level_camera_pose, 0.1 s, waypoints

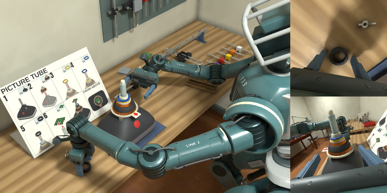R -55 833 1059, -47 9 -88, -88 0 47, 106. L -239 983 802, -1 100 0, 24 1 97, 69. Base. Camera 1759, -1 63 78, 100 1 0
R486708515453509412412500547106 L440746451499600500524501597069 B500500500

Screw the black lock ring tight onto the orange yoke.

R486708515453509412412499547106 L440746451500600500524500597029
